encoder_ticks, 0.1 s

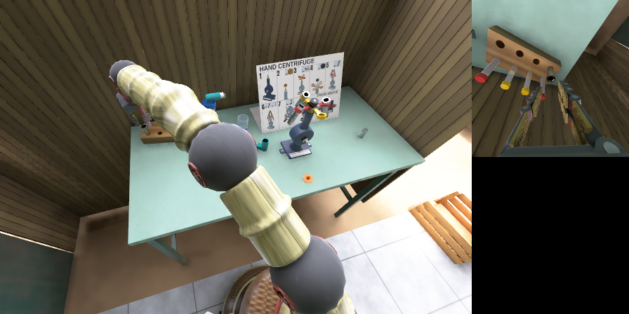R joints -55 35 15 52 -1 48 4, 546 716 159, 30 38 -87, -78 62 1, 37. Torso joints 52. Base. Camera 47 216 713, 57 12 -81, 22 -98 1
1427,2448,2220,2644,2032,2593,2089,37,52,0,0,2048

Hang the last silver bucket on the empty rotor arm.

1428,2454,2228,2645,2042,2567,2069,37,52,0,0,2048
